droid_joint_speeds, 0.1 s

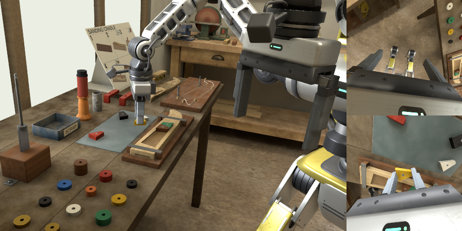R joints -7 132 -29 110 -51 48 19, 313 -481 73, 0 0 -100, -38 -92 0, 38. L joints 126 20 -96 89 -57 97 -111, 401 43 277, 0 0 -100, 0 -100 0, 110. Torso joints 301. Camera 752 280 439, -55 -74 -37, -82 57 7

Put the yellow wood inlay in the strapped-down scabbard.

[0.48, -0.12, -0.12, 0.52, -0.49, 0.09, -1.29, 0.75, 0.00, 0.00, 0.00, 0.00, 0.00, 0.00, 0.00, 0.00, 0.000]
